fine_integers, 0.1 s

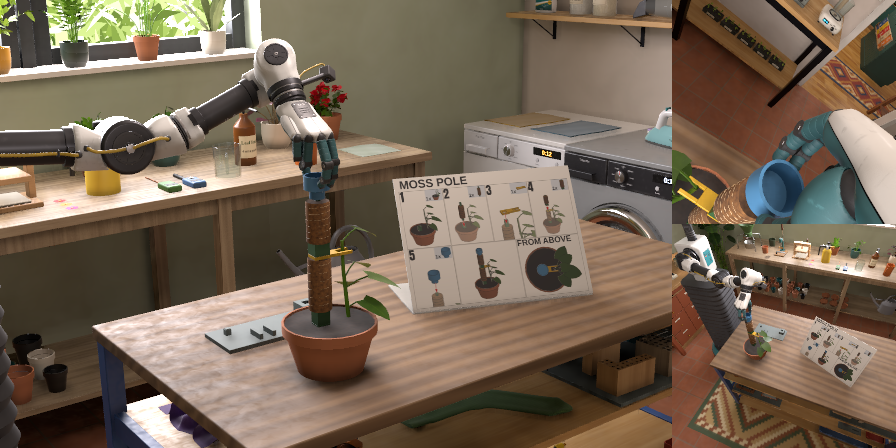R 569 -496 1231, 0 -1 -100, -14 -99 1, 45, tips 15 16 124, 24 76 125, 6 76 125, -10 43 56, -22 42 51. Base. Camera -529 -1811 1636, 63 73 -28, 75 -66 -2
56891,-49627,123149,31212,-2205,32,4518,1545,1566,12441,2418,7577,12534,581,7591,12500,-1001,4337,5569,-2188,4164,5057,0,0,0

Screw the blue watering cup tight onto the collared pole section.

56807,-49621,123068,31144,2889,-35,5486,1518,1183,12436,2420,8116,12534,580,8146,12499,-1000,4087,5869,-2138,4014,5357,-2,-1,1
